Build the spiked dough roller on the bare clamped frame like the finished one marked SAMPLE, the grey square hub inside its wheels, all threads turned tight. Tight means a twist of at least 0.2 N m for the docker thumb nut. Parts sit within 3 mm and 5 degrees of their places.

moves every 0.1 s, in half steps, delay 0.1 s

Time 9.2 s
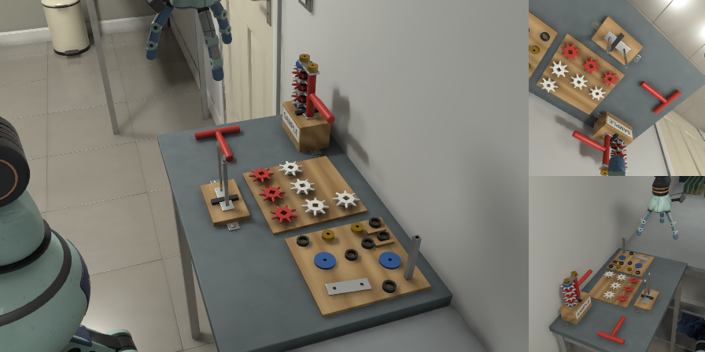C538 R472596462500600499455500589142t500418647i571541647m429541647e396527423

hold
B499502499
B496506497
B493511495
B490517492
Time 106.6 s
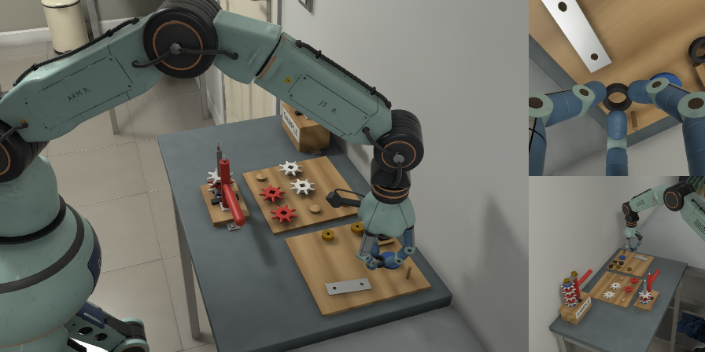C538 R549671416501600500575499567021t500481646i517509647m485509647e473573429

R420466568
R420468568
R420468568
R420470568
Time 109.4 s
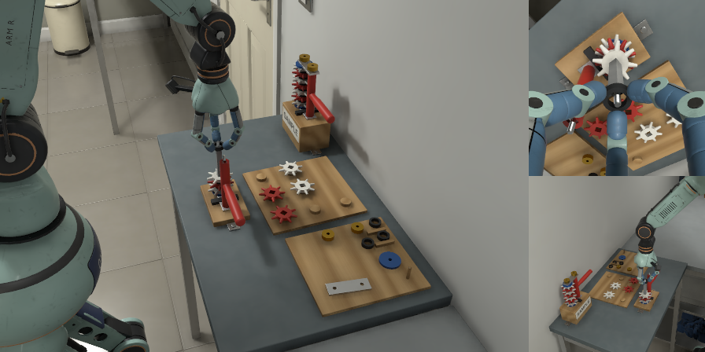C538 R477653478500600501575499567021t500481646i517509647m485509646e420531448

R500524500
R500532500
R500548500i495498498m503497499
R500558500
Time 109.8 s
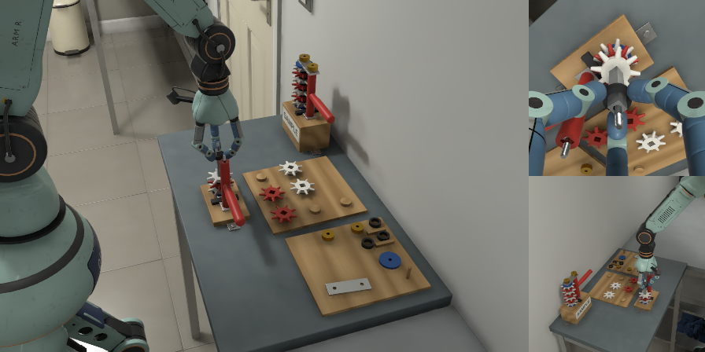C538 R477660478500600501575499567021t500481646i517509647m485509646e424533450

R500552500
R498540499t500502499i497498498m503498498
R498522499t500501500i499499500m501499500
Rt500499500i501501500m499501500
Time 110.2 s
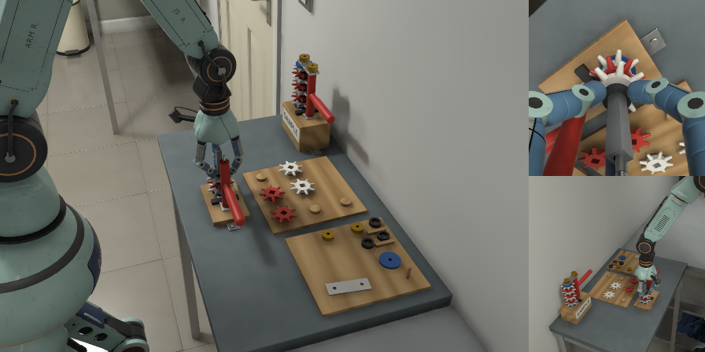C538 R477670478500600501575499567021t500481646i517509646m484509647e431536454

Rt500497500i503502500m497502500
R500500500t500496500i503502500m497502500
Rm496502500
Rt500499500
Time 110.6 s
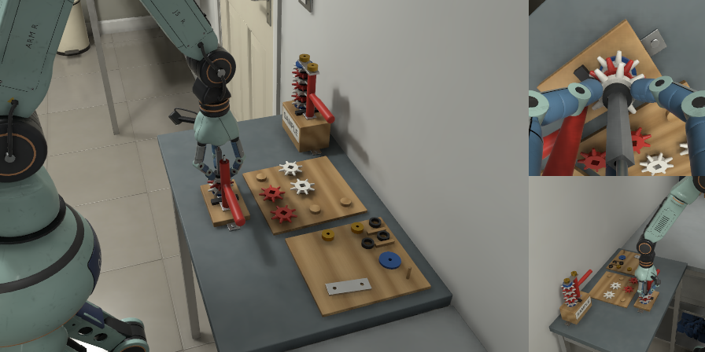C538 R477670478500600502575499567028t500477647i519511647m481510647e432537454

hold
hold
hold
R500476500t500488500i510506500m491506500
R500448500t500487500i512507500m489507500
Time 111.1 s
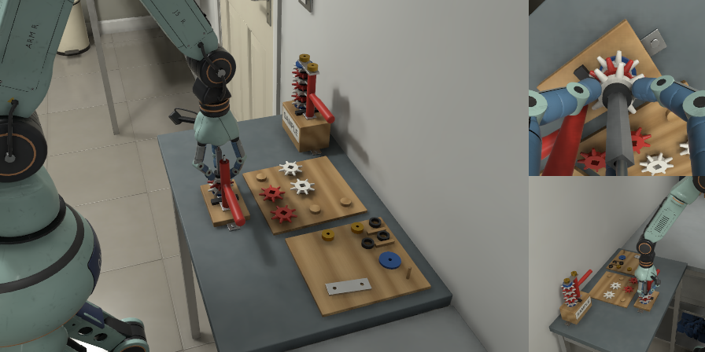C538 R477670478500600501575499567032t500476647i521511647m479512647e432537454

R500424500
R503412499500498500500t500496500
R514412492499490502500
R528424485499482502500
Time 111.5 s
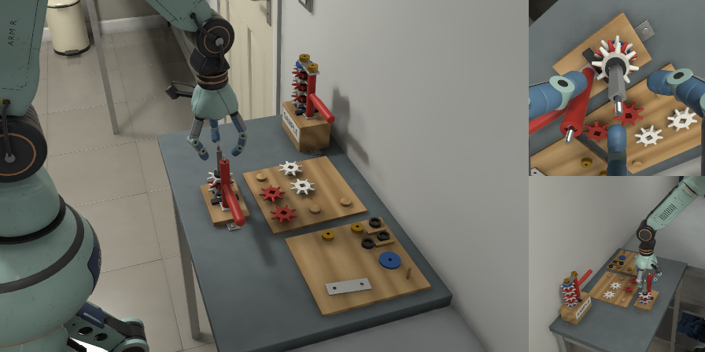C538 R477653478501600502574498568057t500464647i532518647m469518647e421532449

R549462471499474502500
R567498461498468499500
R574520457498466499500
R574528457498464499500
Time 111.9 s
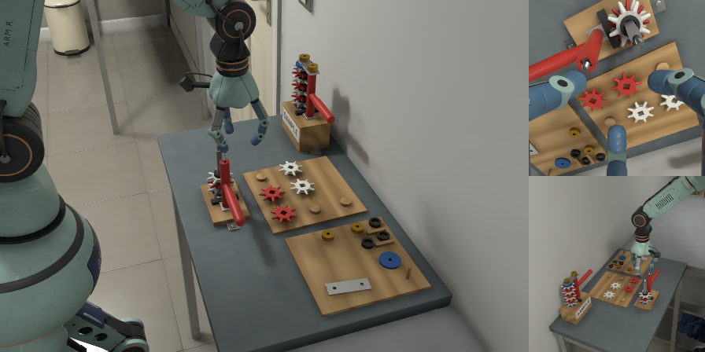C538 R488646471500600501558499581057t500464647i532518647m468518647e421531447

R571534457498464499500
R568538460498466499500
R561550463498466499500
R553562467498466499500
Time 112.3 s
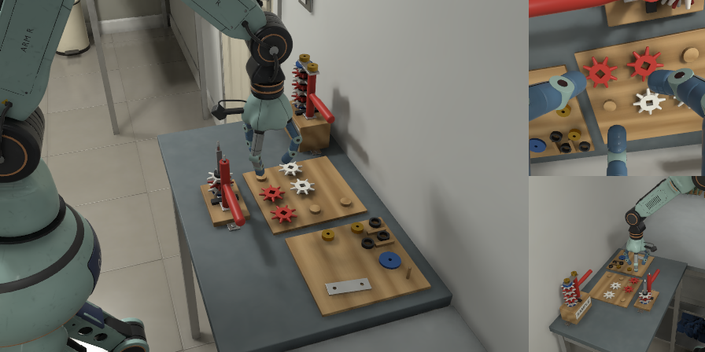C538 R503654462499600501534499594057t500464647i532518647m468518647e435537448

R538572477499470497500
R526578485499478497500
R511572493498488499500
R504558498
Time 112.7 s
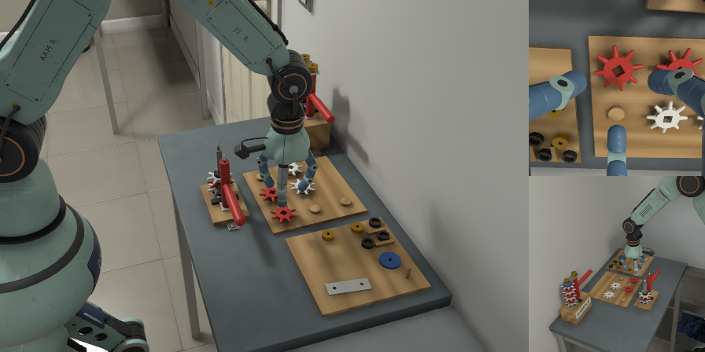C538 R511669457499600501515500599057t500464647i532518647m468518647e448546448

R500532500
hold
hold
hold
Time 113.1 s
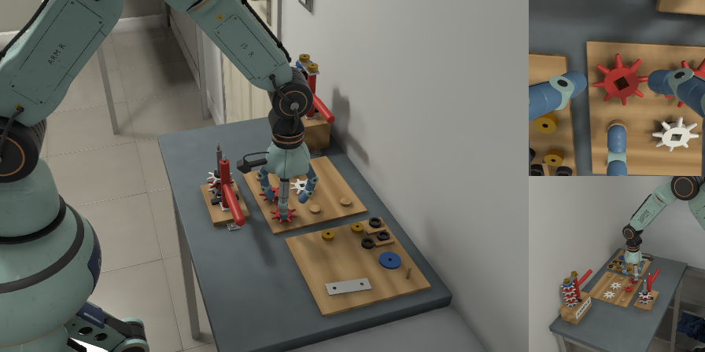C538 R511675457499600500515500599057t500464647i532518647m468518647e453549449

R500516500
R500534500
R500538500
R499532502
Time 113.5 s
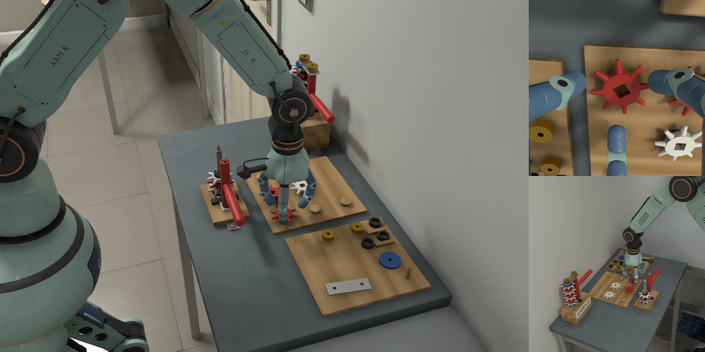C538 R511680457499600500515500599057t500464647i532518647m468518647e455551449

R499518502499500497500
R500506500
hold
Rt500506500i495498500m505497500
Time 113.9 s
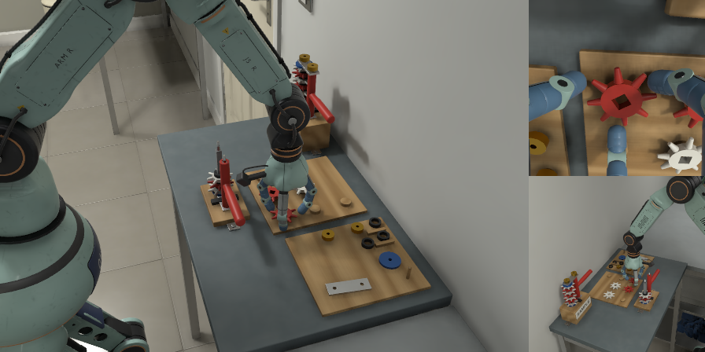C538 R511683457500600500515500599057t500464647i532518647m468518647e457553450

hold
Rt500506500i495497500m505497500
Rt500506500i495497500m505497500
Rt500501500i495497500m505497500
